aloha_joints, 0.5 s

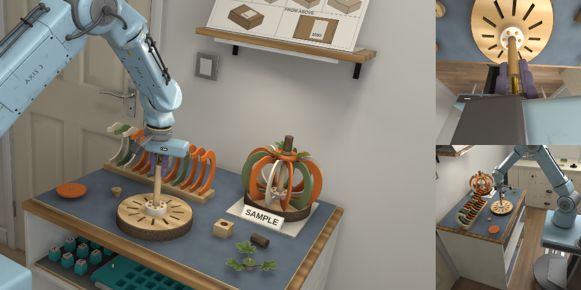R joints 23 37 17 102 -28 50 -27, 568 -95 160, 0 0 -100, 28 -96 0, 17. Torso joints 591. Base. Camera -264 -664 610, 85 41 -34, 47 -87 12
[0.396, 0.654, 0.302, 1.775, -0.496, 0.873, -0.468, 0.23, 0.591, 0.000, 0.000, 0.000]

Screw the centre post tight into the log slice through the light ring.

[0.208, 0.659, 0.033, 1.733, -0.253, 0.877, 0.435, 0.15, 0.592, 0.000, 0.000, 0.000]
